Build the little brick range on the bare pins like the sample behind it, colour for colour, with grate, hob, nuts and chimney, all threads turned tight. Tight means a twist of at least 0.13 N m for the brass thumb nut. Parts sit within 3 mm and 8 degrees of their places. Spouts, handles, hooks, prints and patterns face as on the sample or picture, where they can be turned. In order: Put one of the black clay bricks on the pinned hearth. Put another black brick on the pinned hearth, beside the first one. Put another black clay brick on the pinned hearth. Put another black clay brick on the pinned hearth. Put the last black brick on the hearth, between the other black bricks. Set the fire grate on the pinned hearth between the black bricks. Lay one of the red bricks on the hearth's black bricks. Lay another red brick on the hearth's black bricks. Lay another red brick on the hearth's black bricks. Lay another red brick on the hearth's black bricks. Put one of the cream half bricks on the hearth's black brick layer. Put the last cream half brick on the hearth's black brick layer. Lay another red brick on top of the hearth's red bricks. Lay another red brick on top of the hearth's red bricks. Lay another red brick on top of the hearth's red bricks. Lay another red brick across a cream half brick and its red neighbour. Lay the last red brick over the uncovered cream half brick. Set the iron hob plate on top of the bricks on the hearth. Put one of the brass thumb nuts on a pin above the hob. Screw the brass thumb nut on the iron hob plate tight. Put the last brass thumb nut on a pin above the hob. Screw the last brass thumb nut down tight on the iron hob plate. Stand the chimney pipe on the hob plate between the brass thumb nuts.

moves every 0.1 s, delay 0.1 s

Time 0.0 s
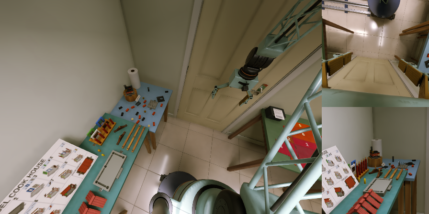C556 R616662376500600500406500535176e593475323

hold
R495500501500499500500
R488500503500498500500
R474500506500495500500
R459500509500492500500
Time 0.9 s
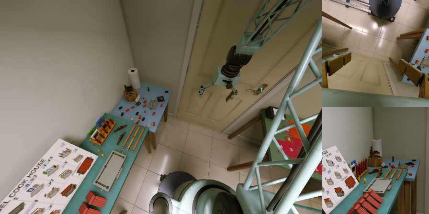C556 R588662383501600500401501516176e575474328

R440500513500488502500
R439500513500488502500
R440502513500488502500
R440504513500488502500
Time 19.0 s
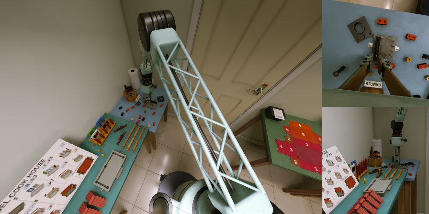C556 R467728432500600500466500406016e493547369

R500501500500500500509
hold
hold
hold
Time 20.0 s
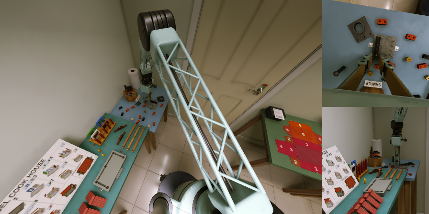C556 R467726432500600500466500406025e493545368

R497477498500502500500
R490482494499506500500
R479491488499512500500
R465498480499519500500
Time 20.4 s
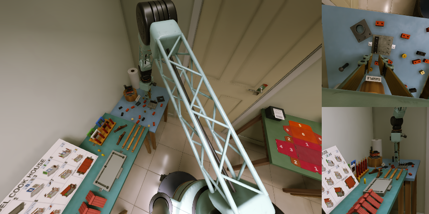C555 R464718430500600500460500409025e491539365

R455500473500524499500
R449500469500528499500
R446500468500530500500
R446500469500530500500
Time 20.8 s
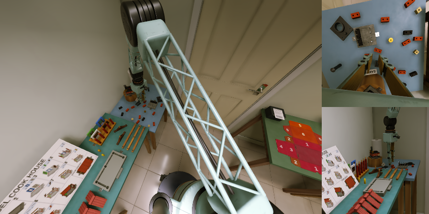C555 R446718419501600500430501429025e476537357

R447500468499530501500
R446501468499530501500
R447501468499530501500
R448502469500529501500
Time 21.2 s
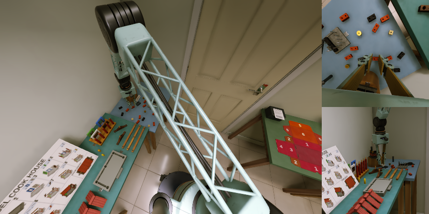C556 R423718406501600500406501465025e461538348

R452504471500527501500
R460508477500522501500
R472512484499515501500
R486512491499509502500
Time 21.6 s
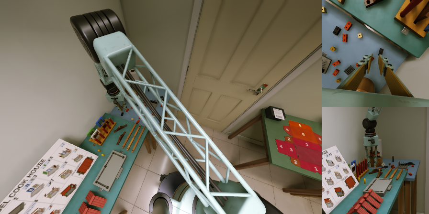C555 R405720395502600501400502500025e450542340

R495508497
R499503500
hold
hold
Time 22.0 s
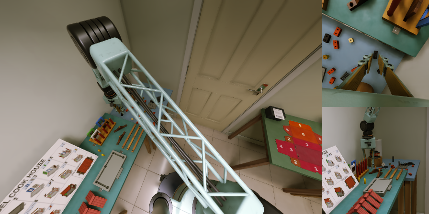C555 R402723393500600500400500505025e449544341

hold
R501504501
R501509501
R501514501
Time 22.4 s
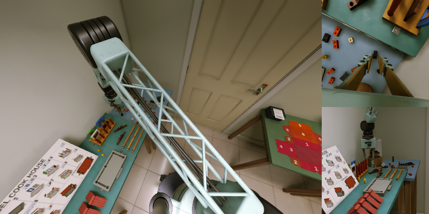C555 R403724393500600500400500505025e449545341

R500514500
R501512500
R501507500500500500484
hold
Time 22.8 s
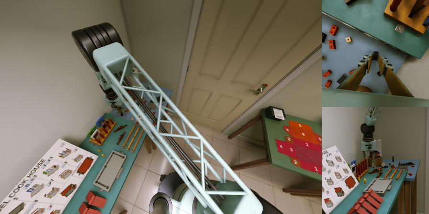C556 R403730393500600500400500505025e448549342

R500500500
hold
hold
hold
